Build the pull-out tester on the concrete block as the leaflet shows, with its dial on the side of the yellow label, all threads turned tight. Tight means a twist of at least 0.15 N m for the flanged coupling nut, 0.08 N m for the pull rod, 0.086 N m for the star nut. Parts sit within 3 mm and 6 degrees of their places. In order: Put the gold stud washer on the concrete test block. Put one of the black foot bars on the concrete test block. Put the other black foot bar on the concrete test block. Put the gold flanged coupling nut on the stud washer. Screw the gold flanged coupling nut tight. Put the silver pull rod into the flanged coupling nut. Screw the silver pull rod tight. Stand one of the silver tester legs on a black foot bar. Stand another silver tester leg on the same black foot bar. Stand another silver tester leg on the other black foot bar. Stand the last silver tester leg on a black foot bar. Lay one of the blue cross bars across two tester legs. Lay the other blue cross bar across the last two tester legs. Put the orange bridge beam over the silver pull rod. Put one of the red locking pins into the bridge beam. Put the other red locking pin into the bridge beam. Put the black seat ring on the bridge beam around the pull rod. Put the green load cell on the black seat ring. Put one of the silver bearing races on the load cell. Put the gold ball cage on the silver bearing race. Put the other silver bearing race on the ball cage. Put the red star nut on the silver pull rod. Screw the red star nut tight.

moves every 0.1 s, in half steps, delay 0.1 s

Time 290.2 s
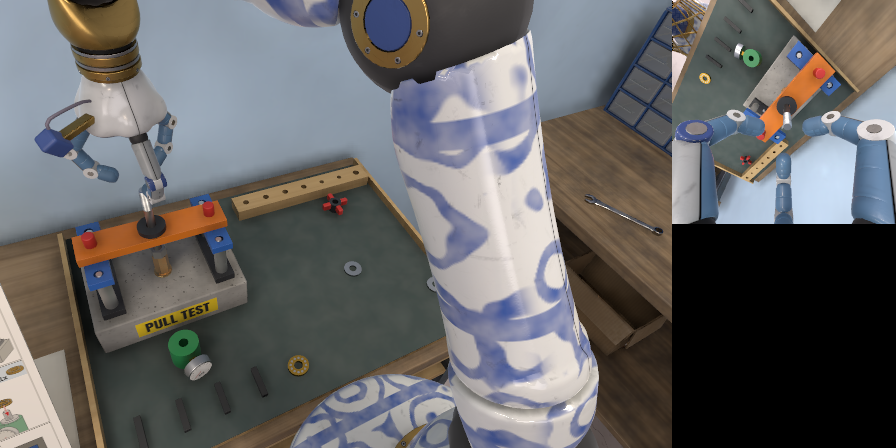C546 R451598355500600501438499578045t500469632i527515632m473515632e516521310

R519536458498508499500
R511554476
R505552491
R503538495
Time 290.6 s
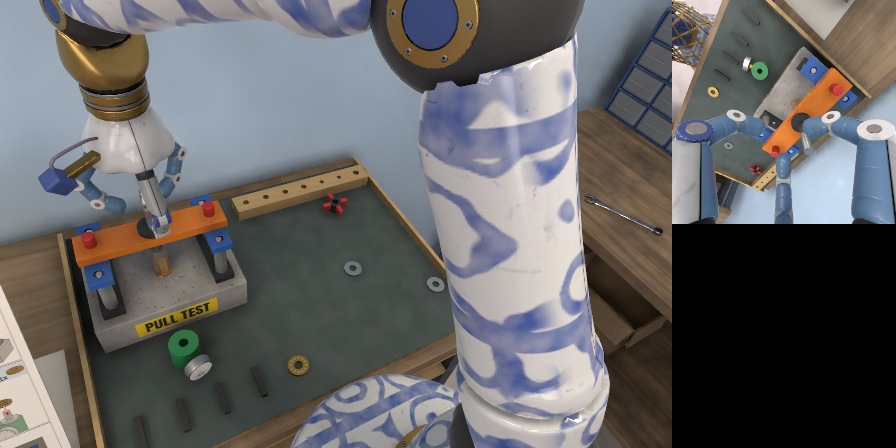C546 R454607348500600500441500581046t500469632i527515632m473515632e519518306

R502520497
hold
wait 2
Rt500498503i502502503m498502503
Rt500488510i511507510m489507510
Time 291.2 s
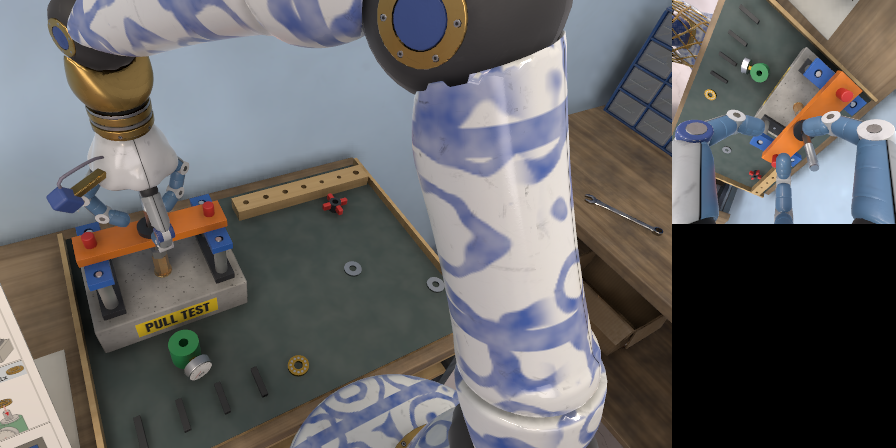C546 R454610347500600500441500581047t500468633i527515633m473515633e518519306

Rt500475514i527516515m473516515
Rt500458511i535520511m465520511
Rt500465505i531518504m469518504
Rt500477499i519511499m481511499
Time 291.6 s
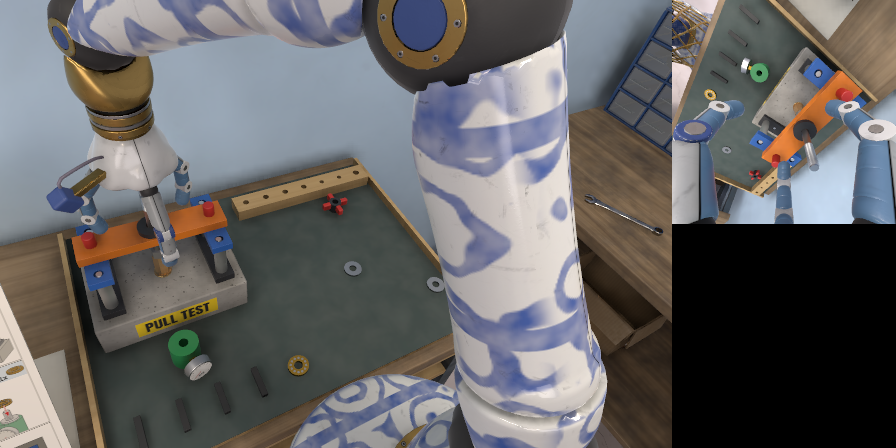C546 R454610347500600500441500581117t500434648i558533648m442533648e518519306

Rt500490498
hold
hold
hold
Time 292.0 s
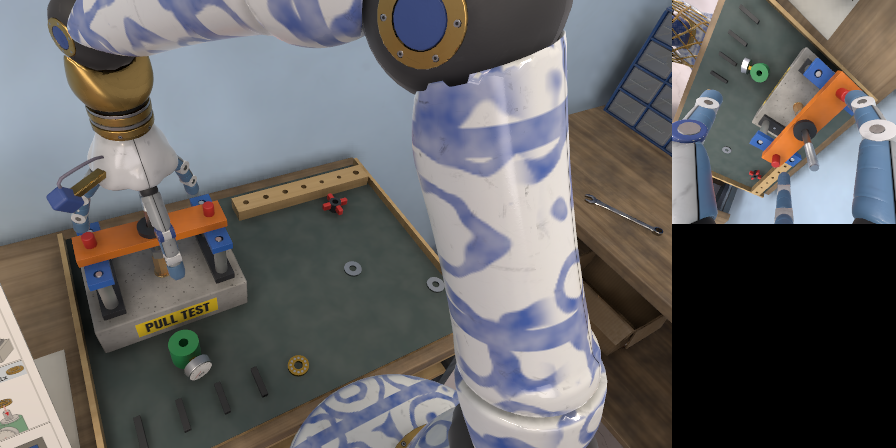C546 R454610347500600500441500581142t500418646i570541647m429541647e518519306

R504496484496504503500t500511500i495497500m505497500
R510498466493506505500t500513500i490494500m510494500
R516514451487510507500t500512500i490494500m510494500
R518538444483512509500t500508500i491494500m509495500
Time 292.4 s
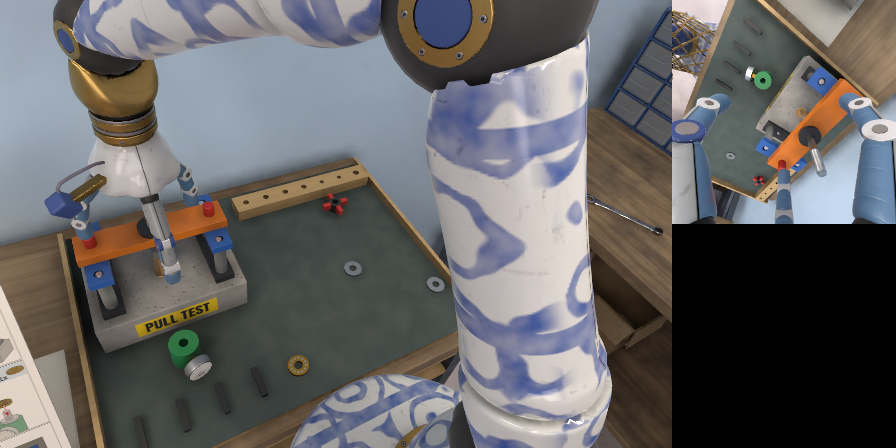C546 R456610342497600496444502583128t500429647i563536647m437536647e520517305

R517562445483510509500t500506500i490494500m509495500
R516576451484508507500t500505500i490494500m509495500
R513584461487508507500t500505500i496498500m509495500
R509586471491506504500t500506500i496498500m503498500
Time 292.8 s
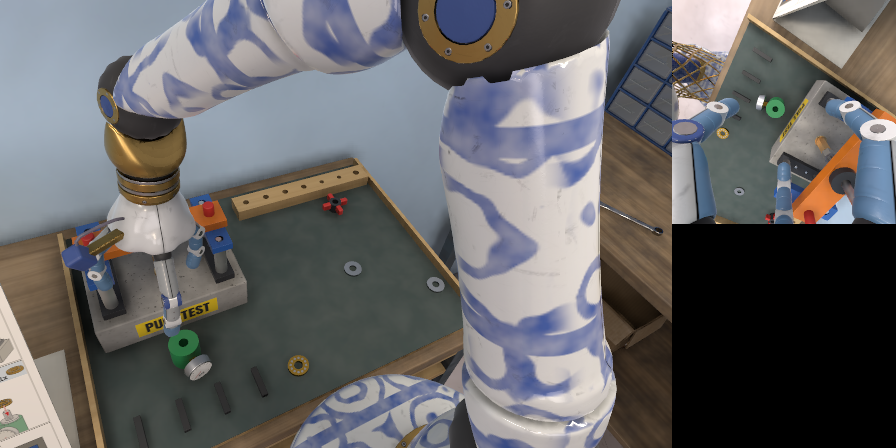C546 R459624331491599485450508586105t500437647i551529647m448530647e522517304

R509578480i499500500m499500500
R505566487t500499500i493496500m504497500
R502548492499502502500t500498500i499499500m501499500
R502534497t500503500i499500500m502499500
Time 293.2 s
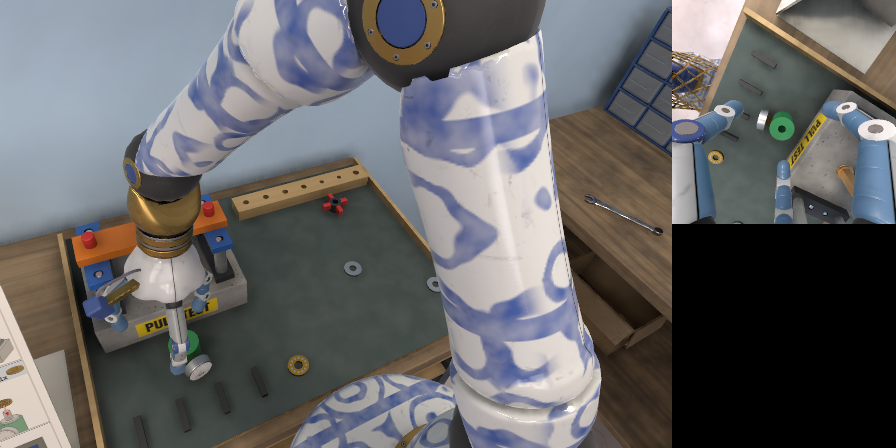C546 R460641327490598482452510587097t500440647i547527647m452527647e516521310

R501518498t500505500i496498500m504498500
Rt500503500i501500500m500500499
Rt500502500i498499500m503499500
Ri502501500m498501500
R502504501
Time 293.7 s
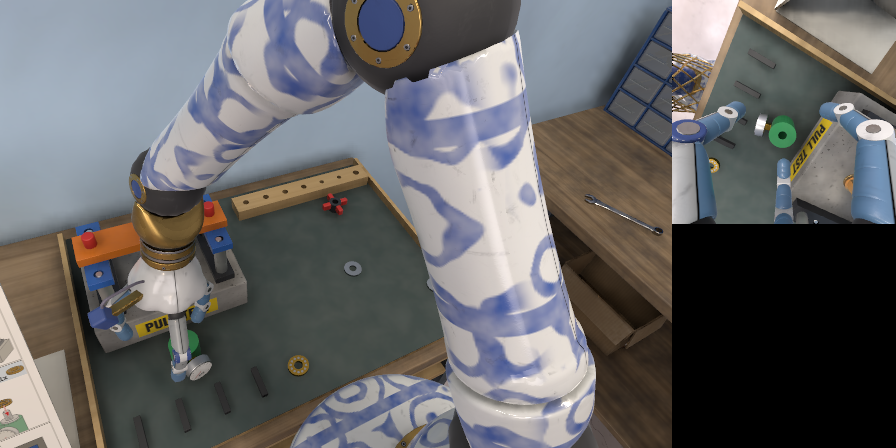C546 R460643327489598482452510587092t500444647i546527647m454527647e515522311

R502522501500498500500
R500540500
R500548500t500499500
R502546501
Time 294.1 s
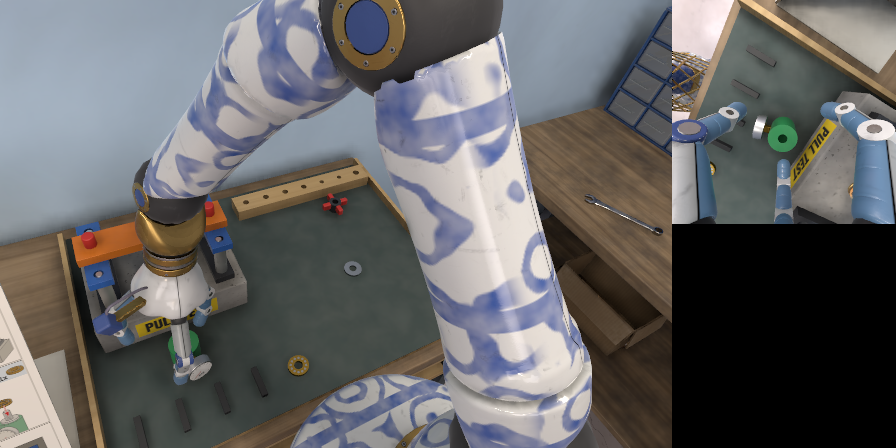C546 R460649327489598482451511587094t500445647i547527647m452527647e512525315

R502538501
R500528500
R497514494
R494504490
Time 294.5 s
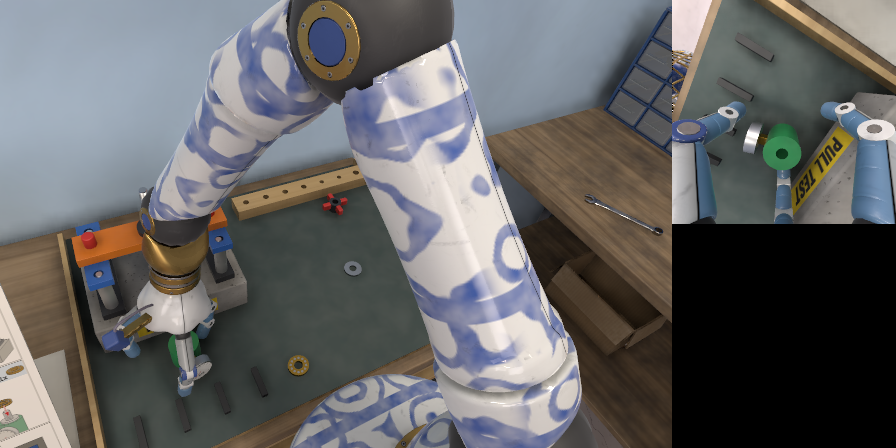C546 R460657327489598482451511587094t500444647i547527647m452527647e509529318

R495500488
R495500488
R491498483
R488498477m501500500
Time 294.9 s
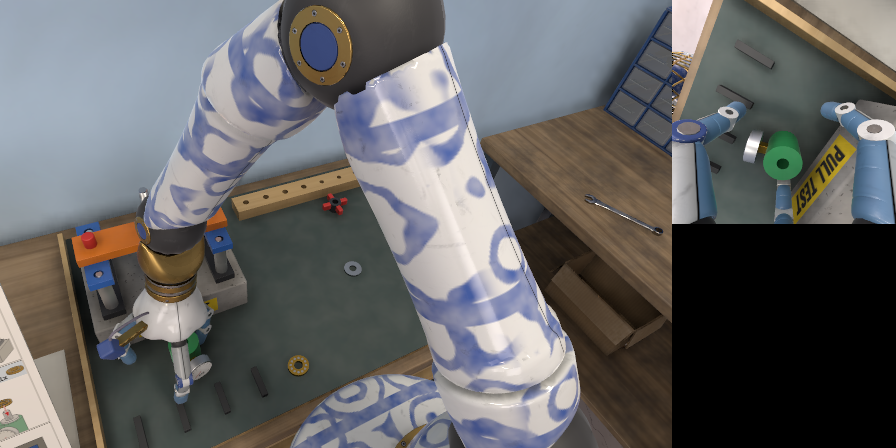C546 R459657324489598482451510587096t500444647i547527647m450529647e508529316

R487500474m504498500
R489500475
R494498485m506495500
R499496497
